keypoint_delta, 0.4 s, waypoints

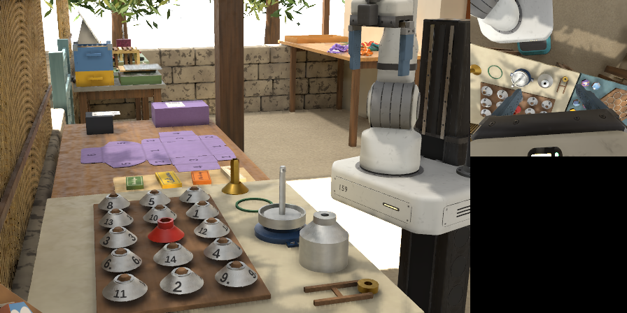R 267 132 1092, 1 100 1, 56 0 -83, 110. Camera 511, 0 27 96, 100 1 0

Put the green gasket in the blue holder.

R421600575501497509543497544
